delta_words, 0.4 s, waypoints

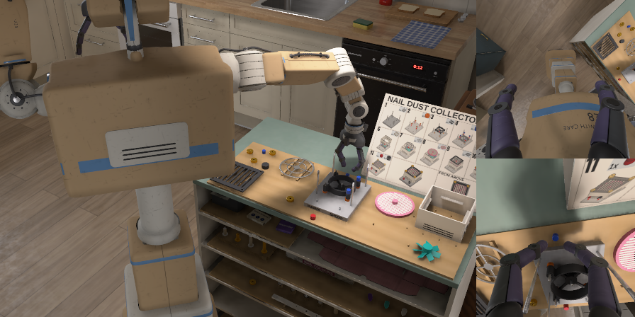R 368 1088 1540, 0 100 0, 72 0 -70, 26, tips 0 -21 146, 0 21 146. L -387 589 1434, 0 100 0, 97 0 23, 126, tips 0 75 146, 0 -74 147. Base. Camera 1148, -1 56 83, 100 2 0

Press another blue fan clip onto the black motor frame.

R down 3 near 1 tipaway 0 open 1t500500500i500500500 L right 0 B501500500
